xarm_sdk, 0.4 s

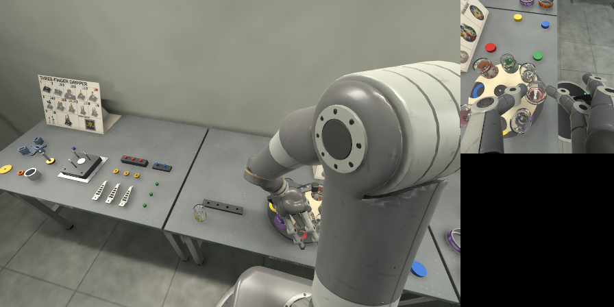R 375 -6 192, 3 -66 -75, -100 -7 2, 34, tips 0 -31 175, 30 94 176, 0 26 178, -30 95 176. Base. Camera 16 177 854, 64 17 -75, 25 -97 0
arm.set_servo_cartesian([375.0, -5.8, 192.5, 178.1, -41.6, -84.8])
arm.set_gripper_position(190)
arm.move_thumb(0.0, -31.2, 175.2)
arm.move_index(30.3, 94.4, 175.8)
arm.move_middle(0.0, 26.2, 177.8)
arm.move_ring(-30.3, 94.6, 176.0)
base.move(0.0, 0.0, 0.0)

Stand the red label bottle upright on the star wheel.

arm.set_servo_cartesian([375.3, -6.1, 174.9, 178.0, -42.0, -84.2])
arm.set_gripper_position(109)
arm.move_thumb(0.0, -10.1, 168.5)
arm.move_middle(0.0, -5.8, 164.8)
arm.move_ring(-30.3, 94.3, 176.2)
